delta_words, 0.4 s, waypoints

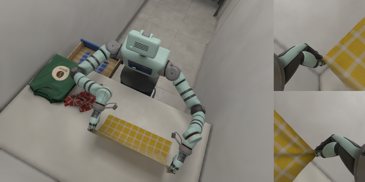R -152 844 177, -19 83 -52, -30 -55 -78, 0, tips 12 37 105, 19 40 105, 3 40 106. L 255 843 -13, -25 86 -45, 41 51 75, 0, tips 13 -35 104, 18 -39 105, 4 -35 103. Base. Camera 1898, 9 89 45, 99 -10 0

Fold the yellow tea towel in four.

R left 20 down 29 near 41 tipnear 2 tipleft 1t507537476i495474483m502486491 L left 18 down 28 near 40 tipnear 2 tipleft 1t506464477i496525485m502510494 B501500500
